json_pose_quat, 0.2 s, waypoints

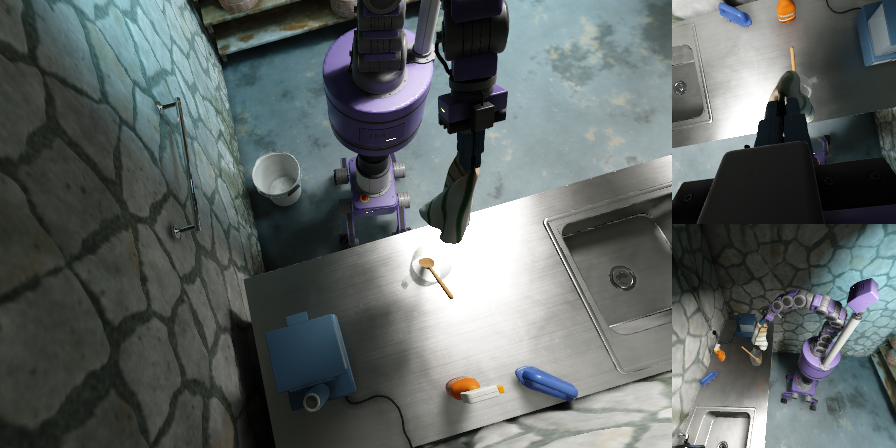R 511 100 610, 54 9 -84, 16 -99 0, 7. Base. Camera 815 -121 1212, -33 -5 -94, 8 99 -8
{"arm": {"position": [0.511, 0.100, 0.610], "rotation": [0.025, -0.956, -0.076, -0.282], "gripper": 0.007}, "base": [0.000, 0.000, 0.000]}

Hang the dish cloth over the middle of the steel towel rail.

{"arm": {"position": [0.520, 0.035, 0.623], "rotation": [-0.008, -0.958, 0.028, -0.287], "gripper": 0.004}}
